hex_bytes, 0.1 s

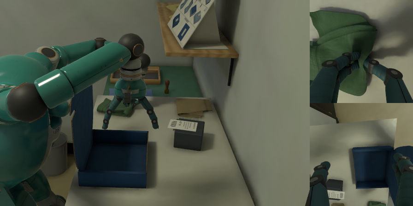R -55 503 906, 0 100 0, -100 0 0, 126, tips 0 -75 146, 12 74 147, -12 74 147. L -93 743 1527, -23 97 3, 96 24 -17, 2, tips 0 10 144, 12 -9 146, -12 -9 146. Base. Camera 765, 2 43 90, 100 -4 0

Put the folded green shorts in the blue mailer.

8008008008008008000008008008008008008008008008007FC7F37DC7F680A7FFFF9800800800800800800800800800800800800
